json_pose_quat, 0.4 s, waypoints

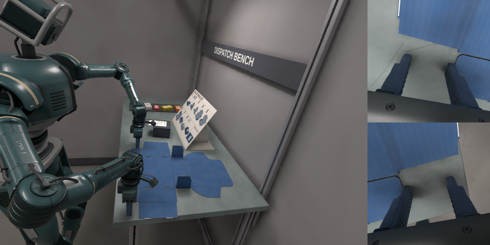R 402 -227 13, -1 -4 -100, 1 -100 4, 49. L 403 230 13, 0 3 -100, -1 -100 -3, 49. Base. Camera 442 -797 648, 19 89 -41, 98 -14 14
{"right": {"position": [0.402, -0.227, 0.013], "rotation": [0.020, 1.000, 0.004, -0.003], "gripper": 0.049}, "left": {"position": [0.403, 0.230, 0.013], "rotation": [0.013, -1.000, 0.004, 0.002], "gripper": 0.049}, "base": [0.000, 0.000, 0.000]}

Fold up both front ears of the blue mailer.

{"right": {"position": [0.402, -0.218, 0.033], "rotation": [0.016, 1.000, 0.006, -0.002], "gripper": 0.050}, "left": {"position": [0.403, 0.222, 0.034], "rotation": [0.010, -1.000, 0.003, 0.003], "gripper": 0.050}}
